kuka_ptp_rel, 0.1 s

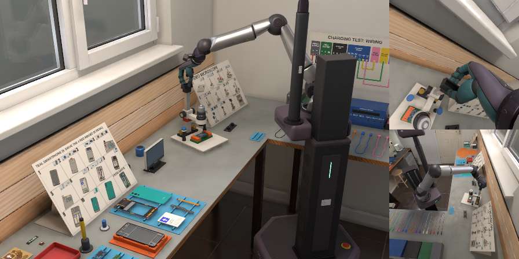R joints -44 40 38 74 121 -52 -116, 351 572 293, 0 1 -100, 82 58 0, 19, tips 14 28 124, 24 63 125, 7 62 126, -10 42 56, -22 41 51. Torso joints 676. Base. Camera -1840 908 1053, 90 -15 -42, -17 -98 -1

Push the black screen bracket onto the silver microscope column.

GRIP(4.4)
